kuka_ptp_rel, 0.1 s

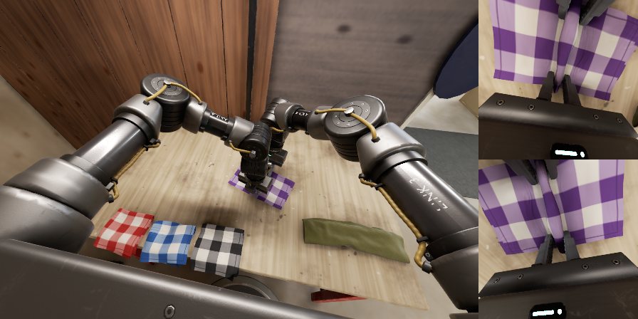R joints 88 -11 -129 47 -59 33 -5, 583 -16 836, -15 5 -99, 34 94 0, 21. L joints 87 2 -113 95 -64 -14 163, 485 19 836, 15 -5 -99, -33 -94 0, 19. Torso joints 759. Base. Camera 125 14 1450, 63 12 -77, 18 -98 0

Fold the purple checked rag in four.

R: PTP_REL {A1 0.16, A2 0.07, A3 0.14, A4 0.29, A5 -0.11, A6 -0.17, A7 0.12}
R: GRIP(16.5)
L: PTP_REL {A1 0.11, A2 0.03, A3 0.10, A4 0.10, A5 -0.10, A6 0.07, A7 0.07}
L: GRIP(16.1)
